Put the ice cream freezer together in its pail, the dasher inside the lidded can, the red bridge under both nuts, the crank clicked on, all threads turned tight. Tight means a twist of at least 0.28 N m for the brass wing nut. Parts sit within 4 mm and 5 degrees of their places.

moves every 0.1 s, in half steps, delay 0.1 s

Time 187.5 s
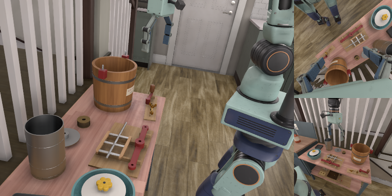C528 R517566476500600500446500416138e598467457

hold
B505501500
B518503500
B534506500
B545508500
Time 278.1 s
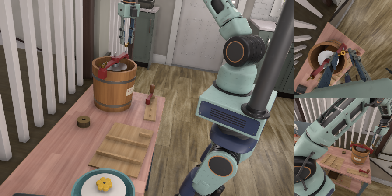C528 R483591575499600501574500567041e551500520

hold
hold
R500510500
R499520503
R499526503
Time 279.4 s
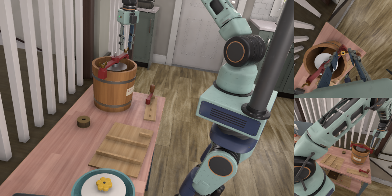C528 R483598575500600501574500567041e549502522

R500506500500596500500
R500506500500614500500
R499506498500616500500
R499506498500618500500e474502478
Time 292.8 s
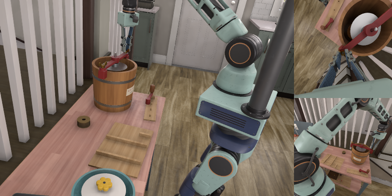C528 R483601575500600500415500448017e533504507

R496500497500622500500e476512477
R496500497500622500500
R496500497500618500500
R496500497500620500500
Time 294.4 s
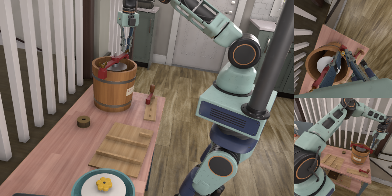C528 R484601575500600500585500553017e520515497

R496500497500448500534
R496500497500398500500e510488506
R497500499500380500500
R503502501500378500500
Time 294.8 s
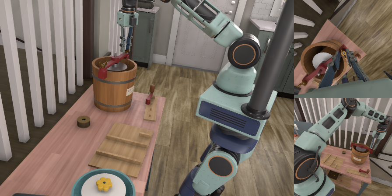C528 R483601575501600501551499586036e522513498

R501500502499380503500
R502500499500378500500
R500500500500378500500
R500500500500380500500e516488512
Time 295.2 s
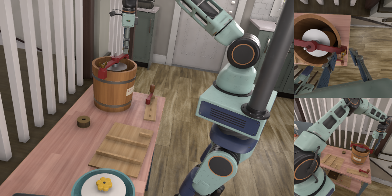C528 R483601575500600501464500593051e526509501

R501498502501382502500
R500500500500380500500
R500500500500378500500
R500500500500378500500
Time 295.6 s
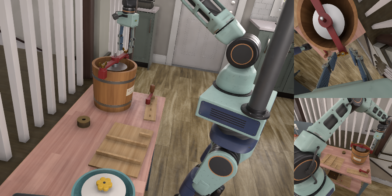C528 R483601575500600500405500531051e530506504

R502498499500380500500
R502500499500380500500
R500500500500382500500
R501500502500378500500
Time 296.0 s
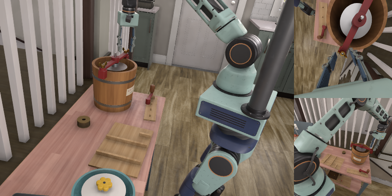C528 R483601575500600500417500445051e535504508

R501500502500380500500e513498516
R500500500500382500500
R499500498500380500500
R500500500500378500500
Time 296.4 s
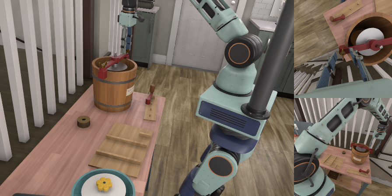C528 R483601575500600500491500400051e538503512

R501500502500380500500
R500500500500380500500
R500500500500380500500
R500500500500380500500
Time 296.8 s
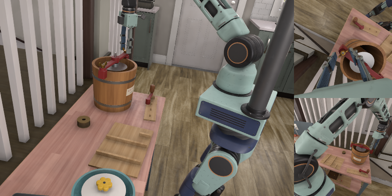C528 R483601575500600500573500431051e542503516

R500500500500380500500
R500500500500378500487
R500500500500378500500
R500500500500390500500
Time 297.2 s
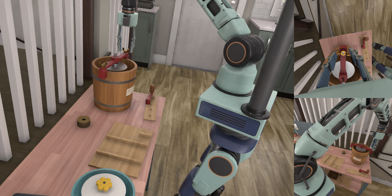C528 R483601575500600500599500514046e547503520

R500500500500430500500
R501500502500476500500
hold
hold
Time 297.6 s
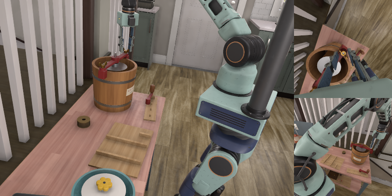C528 R483601575500600500584500554038e548503522

hold
hold
R500500500500550500474
R499500498500600500500e480496479
R499500498500620500500
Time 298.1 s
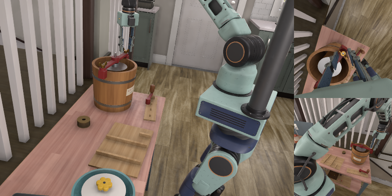C528 R483601575500600500595500531034e546503520

R499500498500620500500
R497500499500618500500
R497500499500620500500
R497500499500620500500
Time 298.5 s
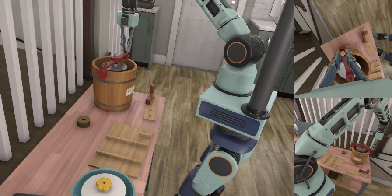C528 R483601575500600500584500445017e542503516

R497500499500620500493
R497500499500620500504
R497500499500620500500
R497500499500620500500e476504477
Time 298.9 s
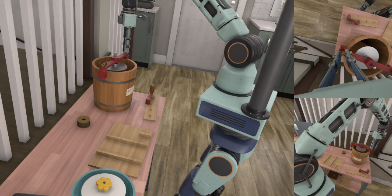C528 R483601575500600500509500400017e539503512

R496500497500620500500
R496500497500620500500
R496500497500622500500
R496500497500622500500
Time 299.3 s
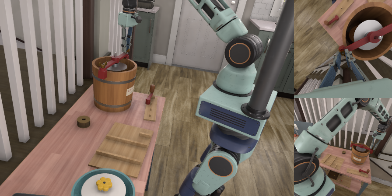C528 R483602575500600500428500430017e534504508

R496500497500620500500
R496500497500620500500
R496500497500620500500
R496500497498620501500
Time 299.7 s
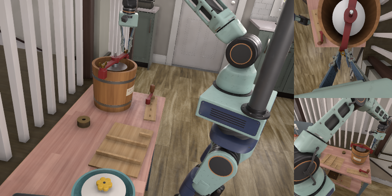C528 R483602575500600500401500513017e530506504

R496500497498620501500e476516481
R496500497500620500500
R495500496499620498500
R495500496500620500500
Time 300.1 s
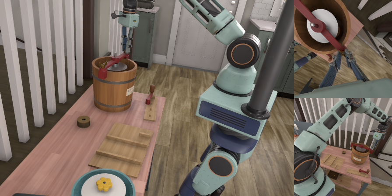C528 R484602575500600500448500586017e525509501

R496500497500620500500
R495500498500622500500
R495500498500618500500
R495500498500618500500
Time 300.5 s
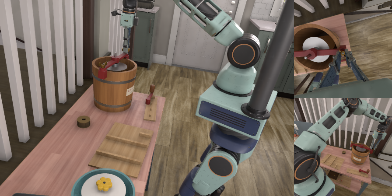C528 R484602575500600500535500594017e522513498

R495500498500610500500e482522487
R495500498500570500500
R495500498500528500500
hold
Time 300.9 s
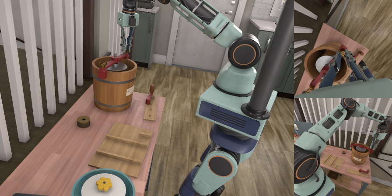C528 R484602575501600500584499554017e520516496

hold
R495500498500454500534
R496500497500410500500
R499500498501392502500
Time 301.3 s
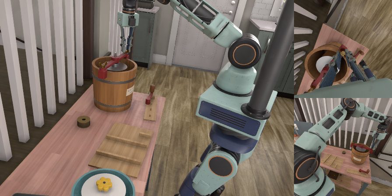C528 R483601575501600500571499570026e521514497

R503500501500392500500
R501500502500392500500
R500500500500392500500
R502500499500394500500e512488509
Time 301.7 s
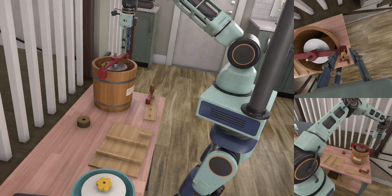C528 R483602575500600501498499600051e524510500

R500500500500394500500
R500502500500394500500
R500500500498394501500
R500498500498394501500
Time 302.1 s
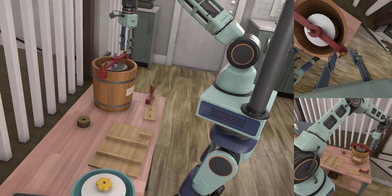C528 R483602575500600500427500568051e528507502

R500500500500396500500
R500500500501394502500
R500500500501394502487
R500500500500392500500
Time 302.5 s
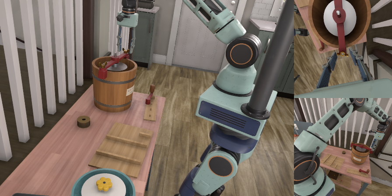C528 R483602575499600500400499496051e532505506

R500500500500400500500e511498512
R501498502500438500500
hold
hold
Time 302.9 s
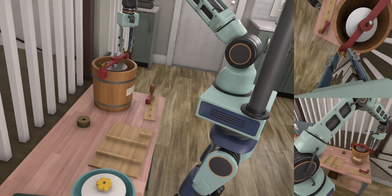C528 R483601575500600500419500442038e534504507

hold
R500502500500500500500
hold
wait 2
R500500500500544500470
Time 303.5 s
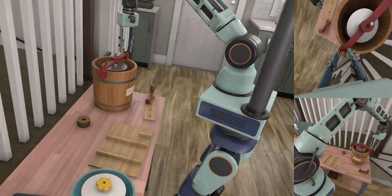C528 R483602575500600500419500442038e533505507

R499500498500588500500
R499500498500604500500
R500500500500608500500
R495500498500608500500
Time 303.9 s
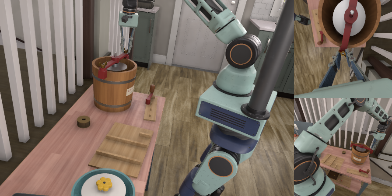C528 R483602575500600500401500510018e530506505

R496500497500606500500
R496500497500606500500
R497500499500606500500
R497500499500606500500
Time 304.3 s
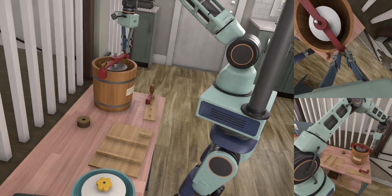C528 R483602575500600500437500578017e527508502

R496500497500606500500e479516482
R496500497500606500500
R496500497500600500500
R496500497500566500500
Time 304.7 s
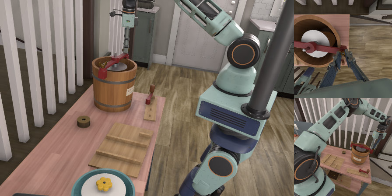C528 R483602575500600500509500600017e523511499

hold
hold
hold
R496500497498504501523
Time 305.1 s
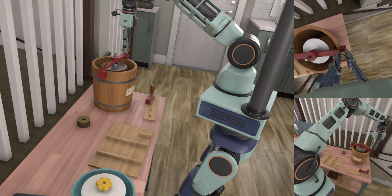C528 R483602575501600501518499598017e523512499

hold
R499500498
hold
hold
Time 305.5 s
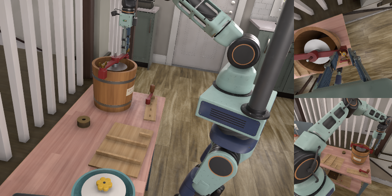C528 R483602575500600500520500598040e523512499

hold
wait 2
R500482500
R504464498500496500500
R518452488501478502500
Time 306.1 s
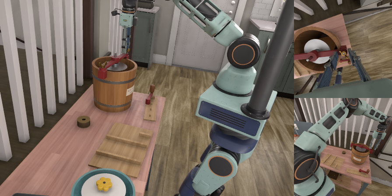C528 R483599575500600500520500598040e524510498

R540454474500458500500
R566482455500446500500
R587518442500442500500
R593542436500442500500e540436453
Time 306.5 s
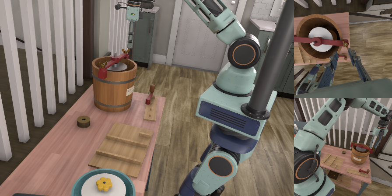C528 R494593568499600500488500599040e531496490

R592554439500440500500e541448466
R581570444499436498500
R572586452499432498500
R555600463501430497500
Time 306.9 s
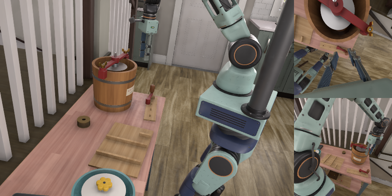C528 R512607555499600500444499583040e539487487

R539610475501432497500
R524620485500434500500
R512622493500440500500
R505610497500452500500
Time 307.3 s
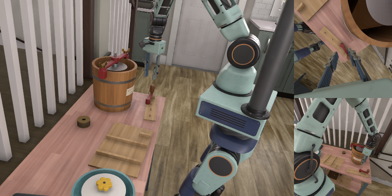C528 R520631550500600500411500546040e537494498

R499594498500466500500
R500568500501482502500
R500540500501494502500
R500516500
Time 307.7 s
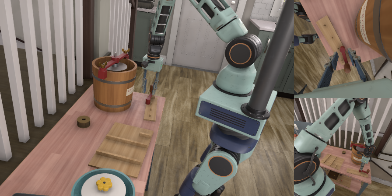C528 R521649550500600500404500526040e534503507

R498504501
hold
hold
hold
R502510499
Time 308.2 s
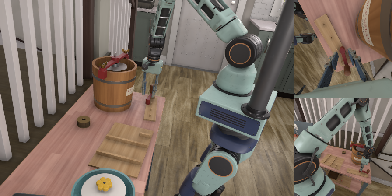C528 R520650550500600500404499526040e534504508

R504524500
R503536501499500498500
R500538500
R501530497
